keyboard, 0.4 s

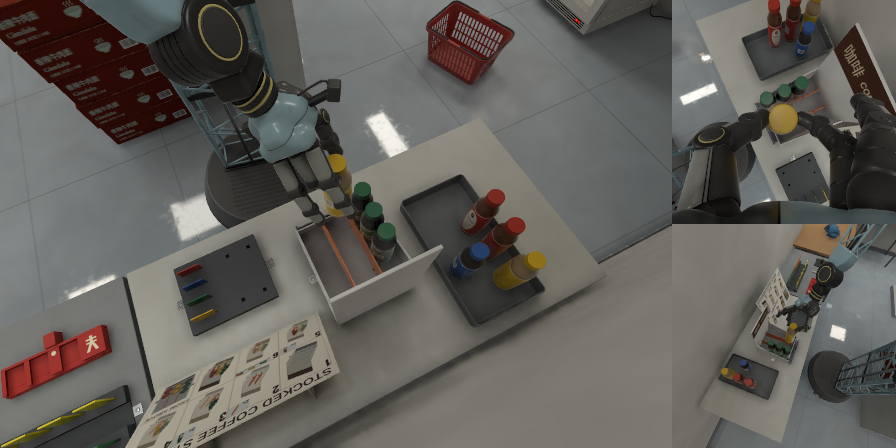R -28 514 322, 50 87 -4, -3 -3 -100, 31, tips 0 -29 175, 30 95 176, 0 25 177, -30 95 176. Base. Camera 902, -4 93 38, 100 4 0

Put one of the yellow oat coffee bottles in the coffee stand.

> a4 f66 s1 q12 x15
